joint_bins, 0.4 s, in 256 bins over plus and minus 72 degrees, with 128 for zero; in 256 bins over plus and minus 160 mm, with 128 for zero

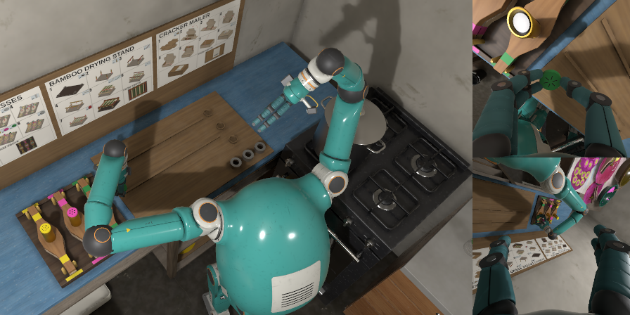R joints 168 53 -50 80 -37 92 154, 182 37 636, 0 67 -75, -64 57 51, 126, tips 0 -75 146, 12 74 147, -12 74 147. L joints 126 121 -96 123 -74 90 0, 350 435 158, -1 -1 -100, 89 -46 0, 25, tips 0 22 145, 12 -21 147, -12 -21 147. Torso joints 401. Base. Camera -459 524 1600, 46 -31 -83, -37 -92 13

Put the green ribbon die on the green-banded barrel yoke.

128 128 128 128 128 128 128 255 128 128 128 128 128 128 128 128 128 124 134 133 107 128 136 102 22 128 128 128 128 128 128 128 128 128 128 128 128 128
